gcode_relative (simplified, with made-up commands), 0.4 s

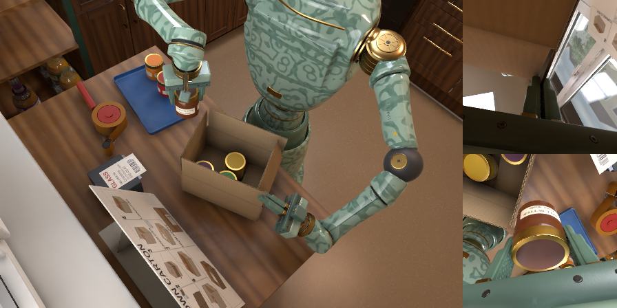R 488 -113 279, -7 -9 -99, 77 -64 0, 65. L 551 204 183, 21 -88 43, 97 23 0, 2. Base. Camera 966 305 1054, -46 -24 -86, -59 80 9

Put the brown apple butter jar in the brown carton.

T1 G91 G1 X-7.8 Y91.1 Z-22.8 A-3.3 B2.6 C7.0 S54.9
T2 G91 G1 X0.0 Y0.0 Z0.0 A0.0 B0.0 C0.0 S0.0
